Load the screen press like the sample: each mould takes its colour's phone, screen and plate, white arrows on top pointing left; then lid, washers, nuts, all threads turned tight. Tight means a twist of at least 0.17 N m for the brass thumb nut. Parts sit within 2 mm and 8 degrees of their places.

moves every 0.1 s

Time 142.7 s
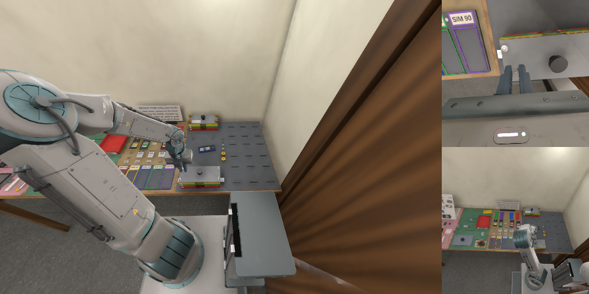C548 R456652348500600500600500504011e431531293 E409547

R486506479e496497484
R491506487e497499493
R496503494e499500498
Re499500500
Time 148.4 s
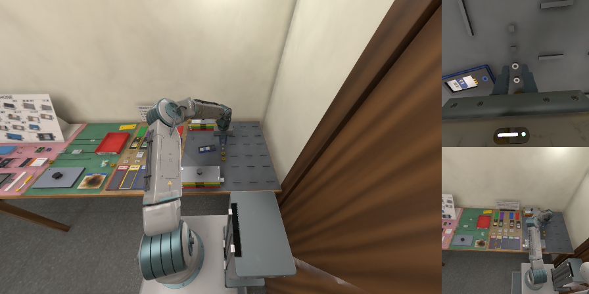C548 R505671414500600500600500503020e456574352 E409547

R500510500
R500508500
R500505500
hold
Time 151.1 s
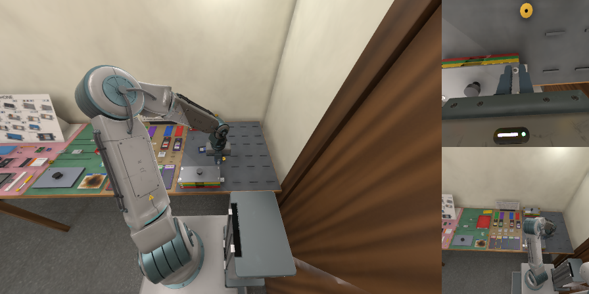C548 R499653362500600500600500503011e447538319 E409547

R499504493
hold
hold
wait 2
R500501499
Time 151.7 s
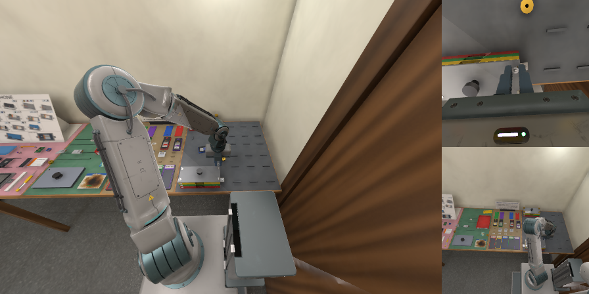C548 R499654360500600500600500503011e447538319 E409547

R501502498
R501503497
R500504497
R500504497
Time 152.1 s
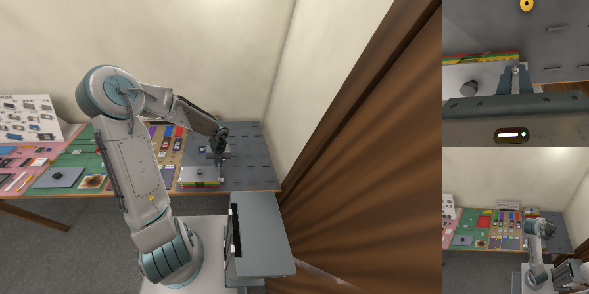C548 R499655359500600500600500503011e447538319 E409547

R500504497
R500504498
R500505499
R500505500
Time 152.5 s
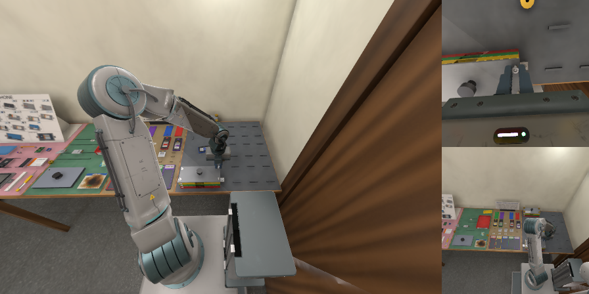C548 R499657358500600500600500503011e448538320 E409547

R500505500
R500505500
R500504500
R500503500
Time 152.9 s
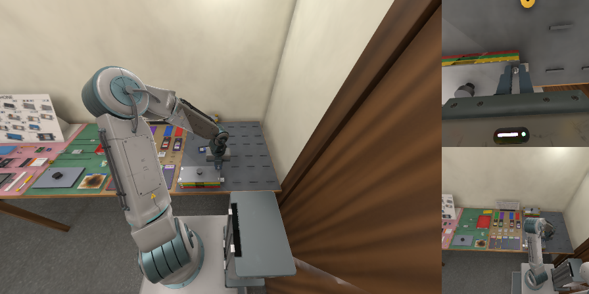C548 R499659358500600500600500503011e448539321 E409547

hold
hold
R500500501500500500509
hold
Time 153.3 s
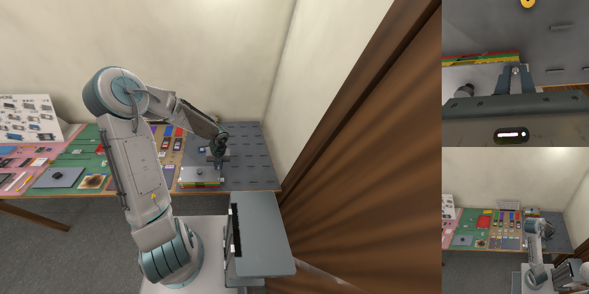C548 R499659359500600500600500503020e448539321 E409547

R500499500
R500490500
R501480504
R503477522
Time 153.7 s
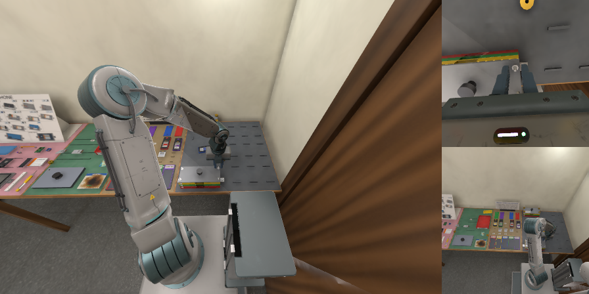C548 R499655359500600500600500503020e448538319 E409547

R506480541
R508488554e498520527
R508495557e501527533
R508502558e505530535
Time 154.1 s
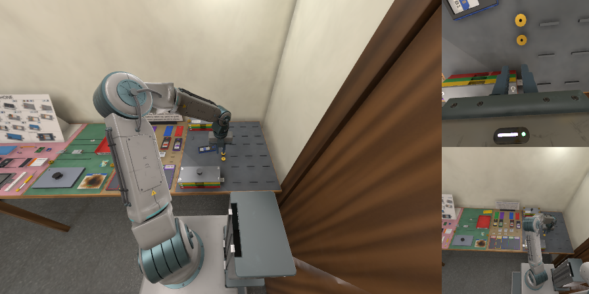C548 R502649380500600499600500503020e447545329 E409547

R508509557e509533535
R507519551e511535534
R506528542e512535531
R504532529e509530523
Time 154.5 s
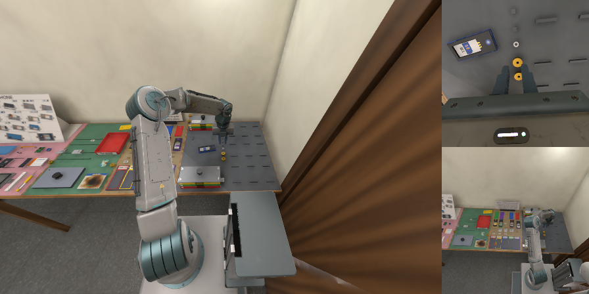C548 R505657402500600499600500503020e451561343 E409547

R502531516e506523516
R501524506
R500516502
R500508500
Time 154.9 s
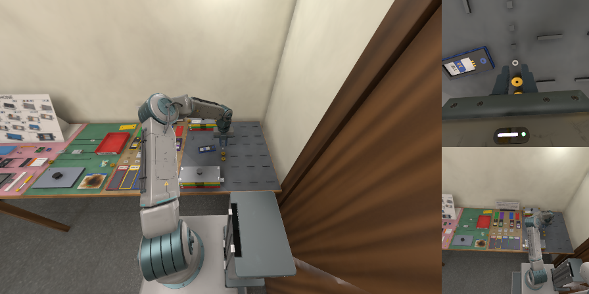C548 R505667406500600499600500503020e453568348 E409547

hold
hold
hold
R500505500
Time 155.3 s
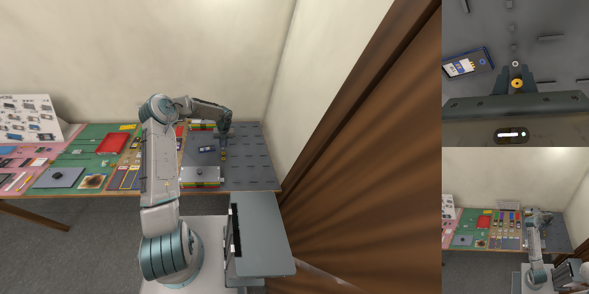C548 R505668406500600500600500503020e453568348 E409547

R500510500
R500512500
R500511499
R500510499
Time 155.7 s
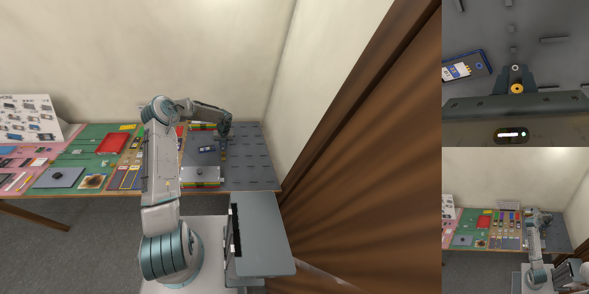C548 R506673406500600500600500503020e454570350 E409547

R500508500
R500505500
hold
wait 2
R500500500500500500489
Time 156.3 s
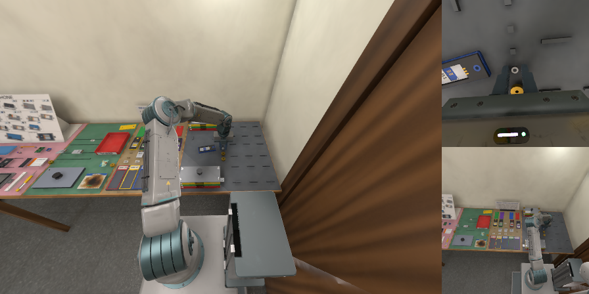C548 R506675406500600500600500503020e454571350 E409547

hold
hold
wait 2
R499499500500500500497
hold
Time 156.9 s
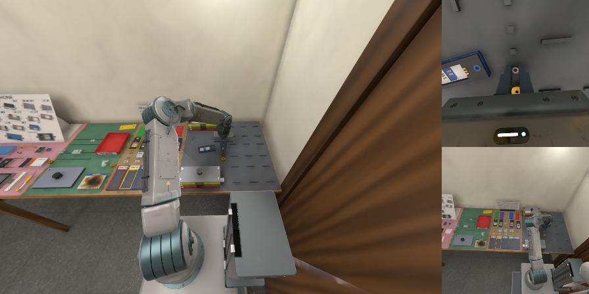C548 R505675406500600500600500503011e454571350 E409547

R500500500
hold
hold
R500489499
R500478497
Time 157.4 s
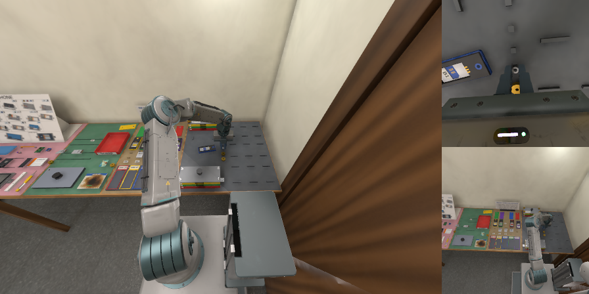C548 R505672406500600500600500503011e454570350 E409547

R499464489
R498457479e490469478
R496460466e488464472
R495469454500499500500e488462467
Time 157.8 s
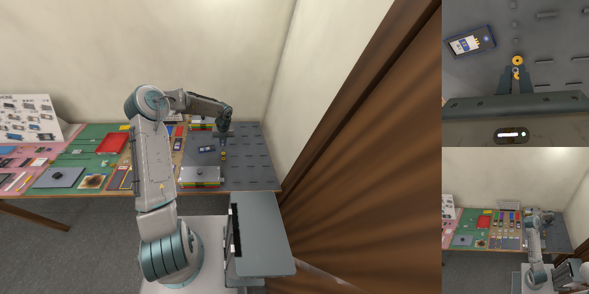C548 R504655395500600500600500503011e450558341 E409547

R495480447e490463465
R495489443e493467465
R495496442e496470466
R495499442e498473466
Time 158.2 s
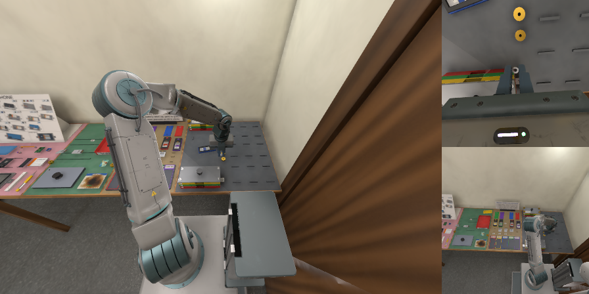C548 R502651370500600501600500504011e448543326 E409547

R494501443
R495503447
R496504456
R497504466
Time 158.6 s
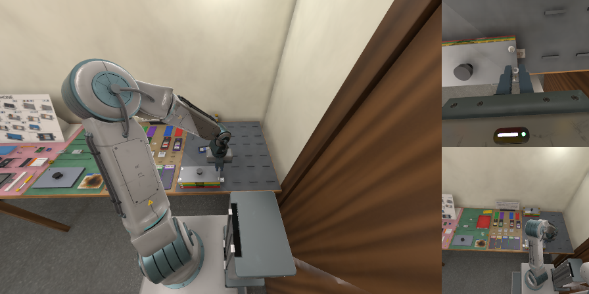C548 R500652351500600501600500504011e449533312 E409547

R498505477
R499506486
R499504494
hold
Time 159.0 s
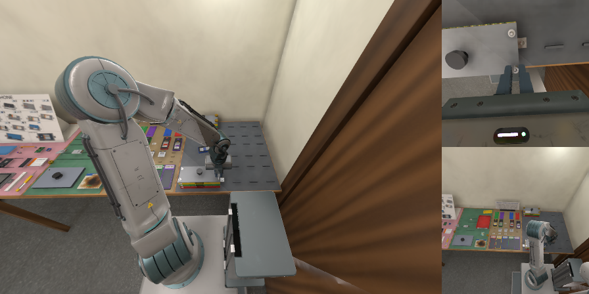C548 R500654344500600500600500504011e451531309 E409547

hold
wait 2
R500501499
R500503498
R500504498
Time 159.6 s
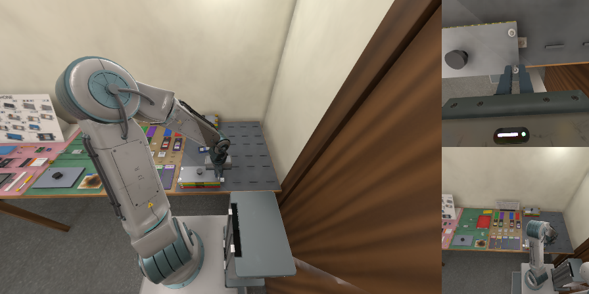C548 R500655344500600500600500504011e451531309 E409547

R500505498
R500505497
R500505498
R500506499
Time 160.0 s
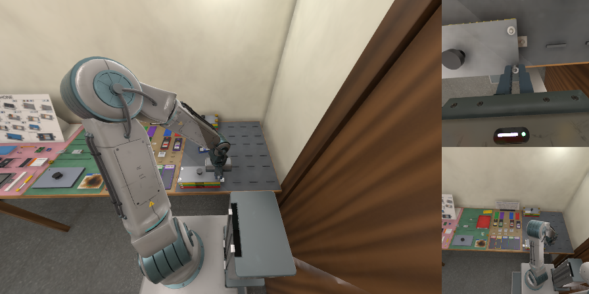C548 R500657343500600500600500504011e452532311 E409547

R500506500
R500507500
R500505500
R500504500
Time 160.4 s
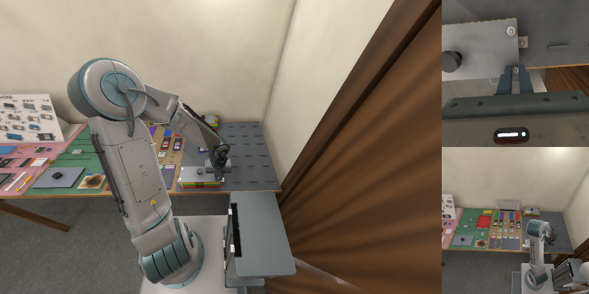C548 R500659343500600500600500504011e452533313 E409547

hold
R500500500
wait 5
R500500500500500500509
hold
